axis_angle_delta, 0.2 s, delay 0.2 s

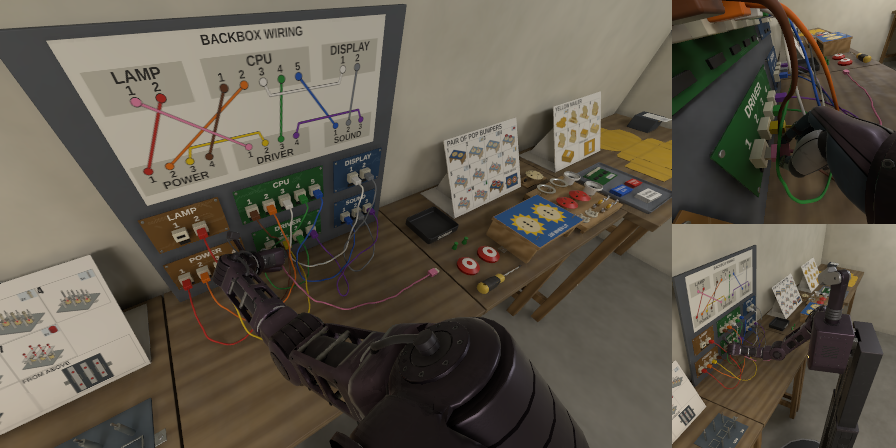R 604 -326 969, 67 -35 -65, -54 -83 -11, 1, tips 3 34 102, 14 57 107, 6 38 53, -8 36 47, -18 35 43. Base. Head -47 43. Camera 105 -63 1578, 49 -54 -68, -74 -68 0

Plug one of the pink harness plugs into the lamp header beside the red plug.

position: 0.6 0.1 0.5; rotation: 0.35 0.94 0.02 8.2; gripper: 0.0; thumb: 1.4 3.3 -2.0; index: 0.8 -4.4 -2.6; middle: 0.0 0.0 0.0; ring: 0.0 0.0 0.0; little: 0.0 0.0 0.0
base: 0.0 0.0 0.0
head: -0.2 0.0
